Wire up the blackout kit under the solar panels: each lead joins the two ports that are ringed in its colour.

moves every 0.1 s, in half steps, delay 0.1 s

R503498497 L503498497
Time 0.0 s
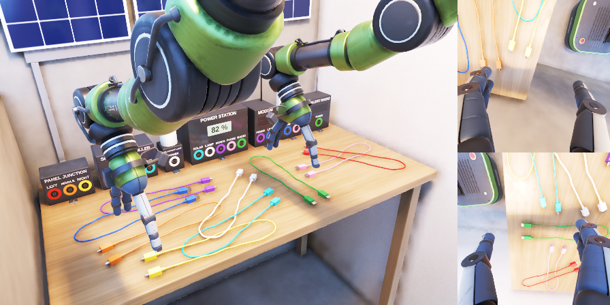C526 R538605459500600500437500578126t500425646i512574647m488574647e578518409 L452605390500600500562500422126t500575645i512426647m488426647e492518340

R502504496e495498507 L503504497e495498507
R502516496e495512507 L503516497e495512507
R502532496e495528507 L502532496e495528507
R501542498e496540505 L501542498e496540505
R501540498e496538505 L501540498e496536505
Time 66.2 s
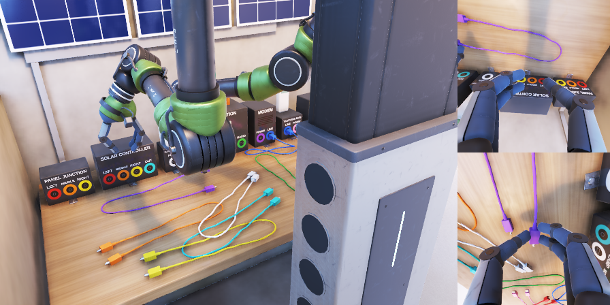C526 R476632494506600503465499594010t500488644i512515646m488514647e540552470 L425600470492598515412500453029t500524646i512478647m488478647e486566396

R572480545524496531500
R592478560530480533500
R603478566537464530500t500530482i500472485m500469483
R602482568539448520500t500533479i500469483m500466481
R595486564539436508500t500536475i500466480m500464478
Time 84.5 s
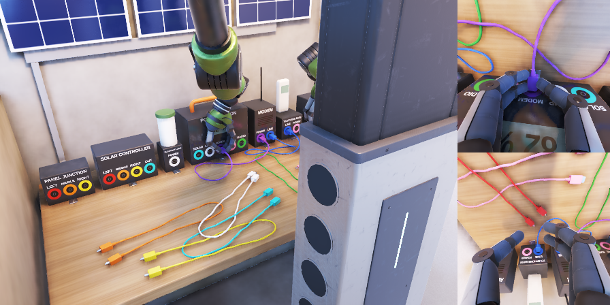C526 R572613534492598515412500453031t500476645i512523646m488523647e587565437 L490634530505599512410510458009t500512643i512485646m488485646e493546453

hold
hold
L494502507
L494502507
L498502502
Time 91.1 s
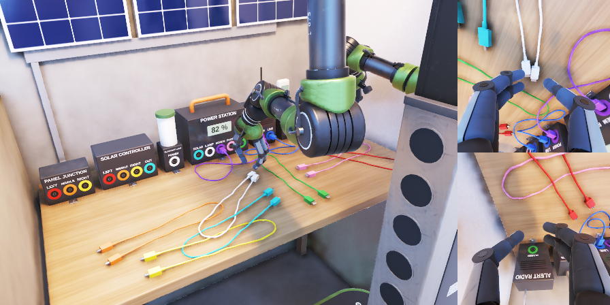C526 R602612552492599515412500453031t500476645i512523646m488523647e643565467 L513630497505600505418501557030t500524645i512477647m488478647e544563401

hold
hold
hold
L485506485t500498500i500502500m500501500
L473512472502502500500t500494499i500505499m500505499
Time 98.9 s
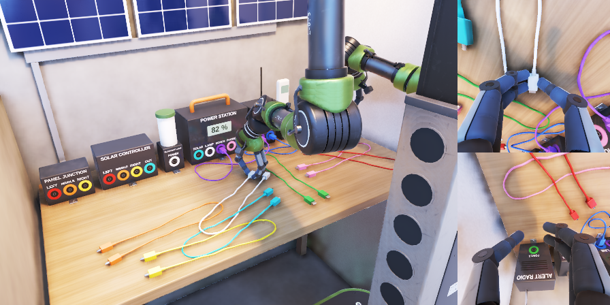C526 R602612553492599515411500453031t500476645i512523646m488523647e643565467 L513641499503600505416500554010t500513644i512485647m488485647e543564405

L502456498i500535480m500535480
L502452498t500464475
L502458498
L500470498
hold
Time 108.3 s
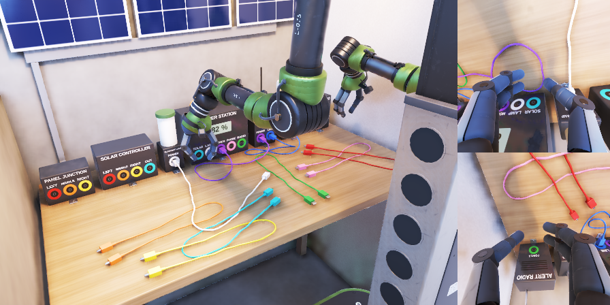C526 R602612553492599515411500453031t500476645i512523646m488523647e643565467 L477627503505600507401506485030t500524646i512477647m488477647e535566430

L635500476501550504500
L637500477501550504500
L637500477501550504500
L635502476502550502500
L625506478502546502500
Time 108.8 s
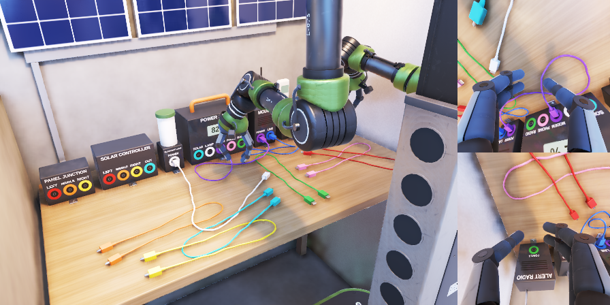C526 R602612553492599515411500453031t500476645i512523646m488523647e643565467 L504626499503600505402502520030t500524646i512477647m488477647e543565412

L610510482502540500500
L586516487502532500500
L562522488502522500500
L536520493
hold
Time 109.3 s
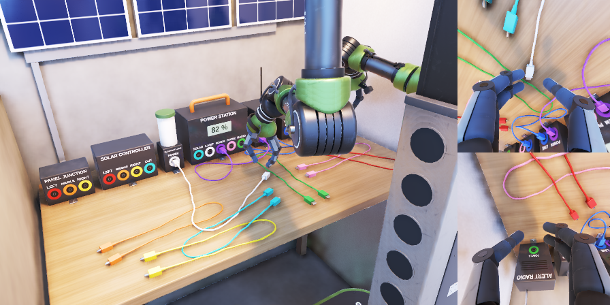C526 R602612553492599515411500453031t500476645i512523646m488523647e643565468 L523629496503600505410500543030t500524646i512477647m488477647e540563400

hold
L502502498
hold
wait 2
L500498498500502500500
L500498500
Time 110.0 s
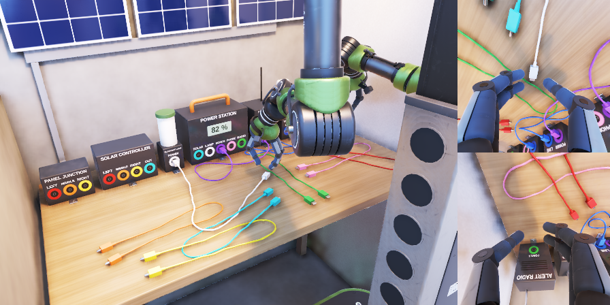C526 R602612553492599515411500453031t500476645i512523646m488523647e643565467 L524631496503600506410500544030t500524646i512477647m488477647e540563399

hold
hold
L502500500
hold
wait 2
L502518498502506500500
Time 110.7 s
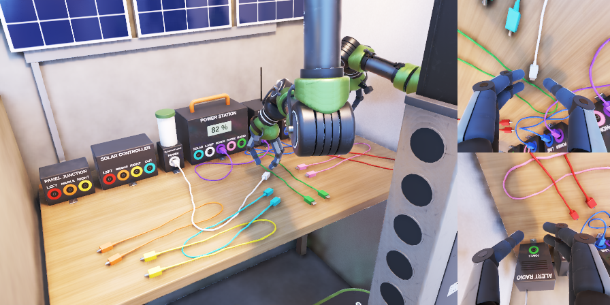C526 R602612553492599515411500453031t500476645i512523646m488523647e643565467 L524631496503600506411500545030t500524646i512477647m488477647e540563400

L504538499502510500500
L504552499502510500500
L504552499t500495500i500505500m500505500
L502542500i500506500m500506500
L500530498t500494500i500506500m500506500
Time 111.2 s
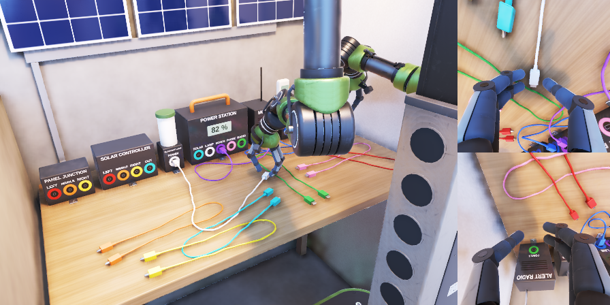C526 R602612553492599515412500453031t500476645i512523646m488523647e643565467 L525638496503600506413500549026t500522646i512479647m488479647e540563400

L500518498t500494500i500506500m500506500
Lt500494500i500506500m500506500
Lt500494500i500506500m500506500
Lt500499499i500502499m500502499
Lt500483492i500513494m500514494
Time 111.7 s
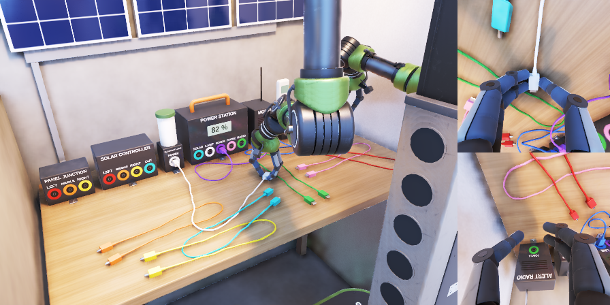C526 R602612553492599515411500453031t500476645i512523646m488523647e643565467 L525641496503600506413500549014t500516646i512485648m488486648e540563401

Lt500468480i500525487m500526486
L500494500t500459470i500533481m500534480
L500484498t500461472m500534480
L500468498t500463474i500534481
L500456498
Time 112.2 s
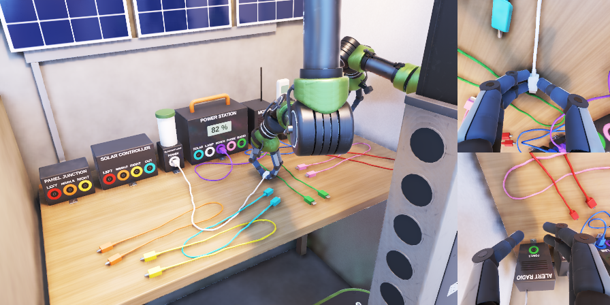C526 R602612553492599515411500453031t500476645i512523646m488523647e643565467 L525640496503600506413500549010t500513644i512486646m488486647e540563401

L500452498
L500456498
L500470498
hold
hold
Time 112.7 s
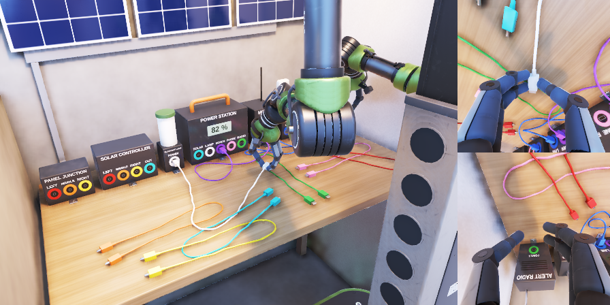C526 R602612553492599515411500453031t500476645i512523646m488523647e643565468 L525632496503600506413500549010t500513644i512486646m488486647e540563399

hold
hold
L487490505m500535479
L469482514500496500500
L444474525498486498500
L423472535498474498500
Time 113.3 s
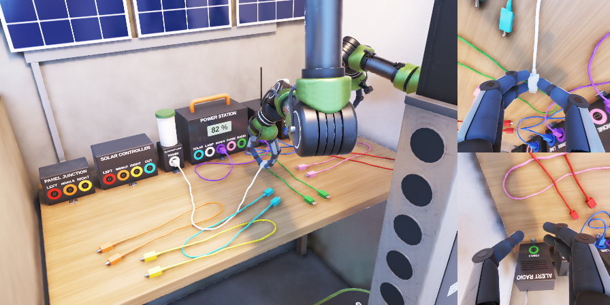C526 R602612553492599515411500453031t500476645i512523646m488523647e643565467 L522631497504600506412500548010t500513644i512486646m488486647e541563399

L405476544499454496500
L394482550499438494500
L394492548498426491500
L399498545498420489500
L408506541500418490500
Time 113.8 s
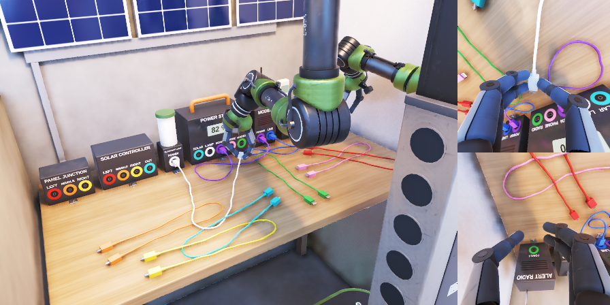C526 R602612553492599515411500453031t500476645i512523646m488523647e643565467 L503627506506600507401505514010t500513644i512486646m488486647e542566415

L417514538502418492500t500464475i500534480
L427522538502426492500
L437526540501436494500
L451528541501454496500
L466526538502472498500
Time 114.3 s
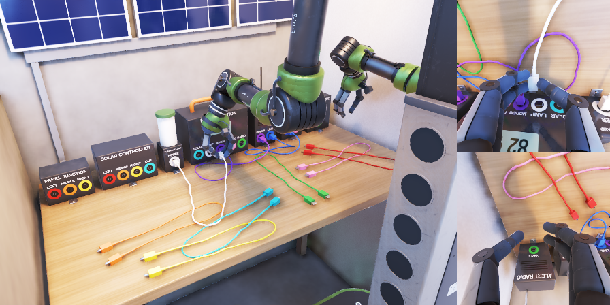C526 R602612553492599515412500453031t500476645i512523646m488523647e643565467 L487631515508599512408512464010t500513644i512486646m488486647e535565434

L481518525502486500500
hold
hold
hold
hold
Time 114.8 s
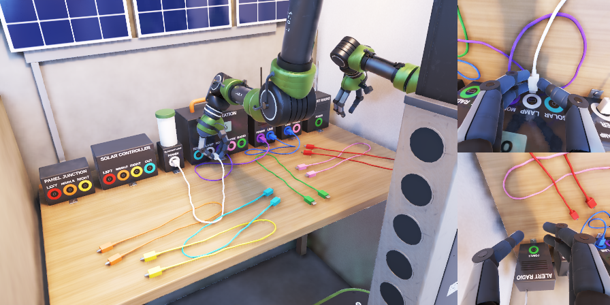C526 R602612553492599515412500453031t500476645i512523646m488523647e643565467 L484634519507599513411512455010t500513644i512486646m488486647e531564442

hold
Lt500464476m500536478
L500500502
L497500505
L496498509500502502500
L494498511
L494498511498502502500
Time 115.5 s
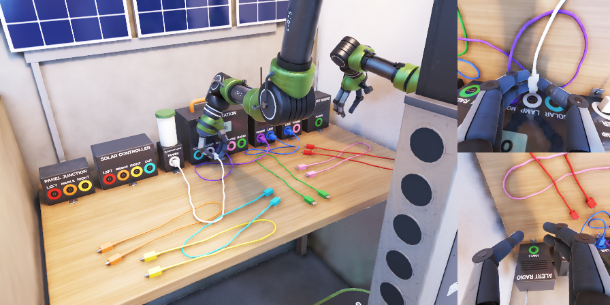C526 R602612553492599515411500453031t500476645i512523646m488523647e643565467 L484634520507599513411512456010t500513644i512486646m488486647e531564443

L493500513498502502500
L493498513
L493498513
L494498511
L494498511
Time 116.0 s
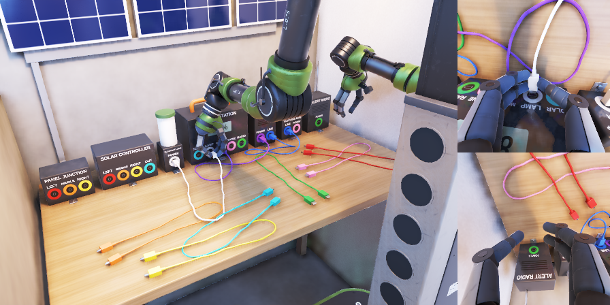C526 R602612553492599515411500453031t500476645i512523646m488523647e643565467 L482634523506599512410511457010t500513644i512486646m488486647e529563446

L493498513
L493498513
L493498515t500465477i500535479
L492498517
L490498518
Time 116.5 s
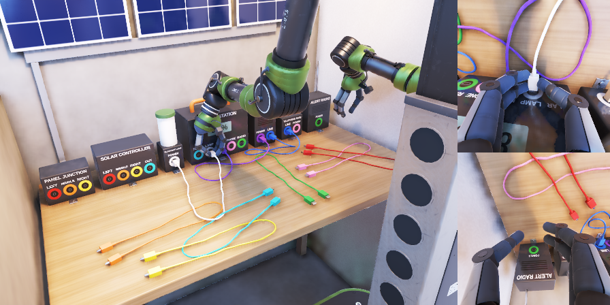C526 R602612553492599515412500453031t500476645i512523646m488523647e643565467 L481634525506599511410511457010t500513644i512486646m488486647e528562449

L489496522
L487496524
L487496524
L486496528t500463473i500533481m500534480
L483496531
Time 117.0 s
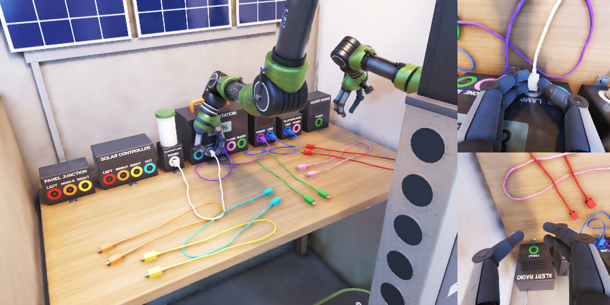C526 R603612552492598515412500453031t500476645i512523646m488523647e643565467 L480634526506599512410510457010t500513644i512486646m488486647e527561450

L483496535
L480494539
L497504504500500500500
hold
hold
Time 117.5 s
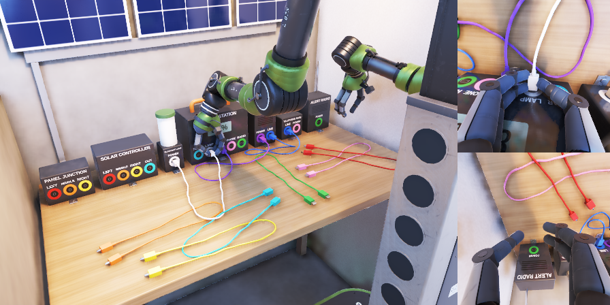C526 R603612552492598516412500453031t500476645i512523646m488523647e643565467 L480634526506599512410510457009t500512643i512485646m488486647e527561450

hold
hold
hold
L500502502
L503502495
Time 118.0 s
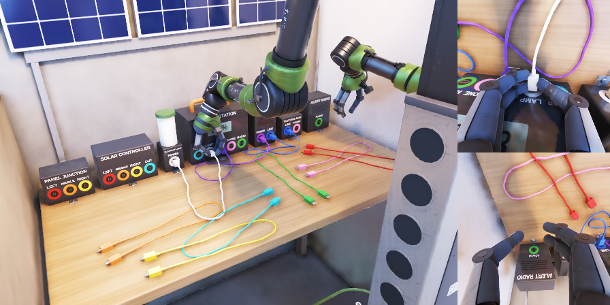C526 R603612553492599515411500453031t500476645i512523646m488523647e643565468 L480634526506599512410510457009t500512643i512485646m488486647e528562449

hold
hold
hold
hold
L503502495t500471482i500526487m500527486
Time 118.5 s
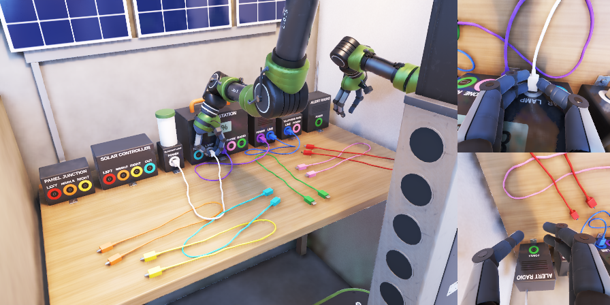C526 R602612553492599515411500453031t500476645i512523646m488523647e643565467 L480634526506599512410510457009t500512643i512485646m488486647e528562449

Lt500489496i500510497m500510497
Lt500501500i500499500m500499500
Lt500502500i500498500m500498500
Lt500503500i500497500m500497500
L503502495t500503500i500497500m500497500
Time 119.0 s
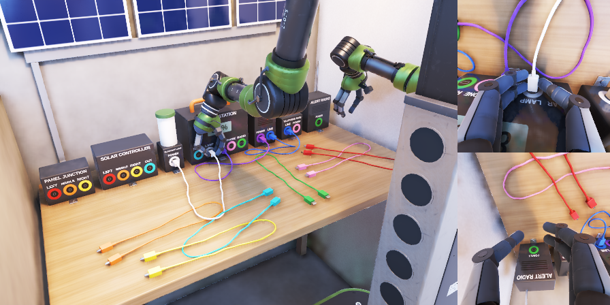C526 R602612553492599515411500453031t500476645i512523646m488523647e643565467 L481635525506599512410510457015t500515644i512483647m488483647e528562449

Lt500503500m500497500
Li500498499m500496499
Lt500503501i500498500
hold
Lt500503501i500499500m500499500
